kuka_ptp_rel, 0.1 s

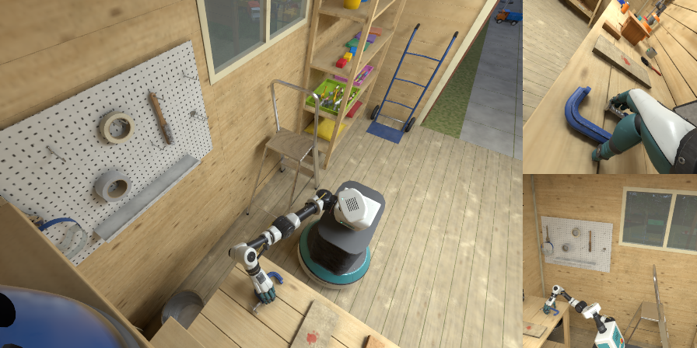R joints 122 16 21 -139 110 104, 736 -192 13, 3 3 -100, 23 97 3, 95, tips 15 -9 124, 21 101 126, 4 102 126, -13 103 122, -28 101 104. Torso joints 32. Camera 1028 -17 1239, -53 -36 -77, -57 82 0

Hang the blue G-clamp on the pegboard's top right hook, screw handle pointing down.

GRIP(88.0)
SET_thumb({thumb_x -0.4, thumb_y 6.0, thumb_z 0.8})
SET_index({index_x -0.1, index_y -2.6, index_z -0.1})
SET_middle({middle_x 0.0, middle_y -3.8, middle_z 0.1})
SET_ring({ring_x 0.1, ring_y -5.0, ring_z 0.0})
SET_little({little_x 0.0, little_y -4.0, little_z 1.8})
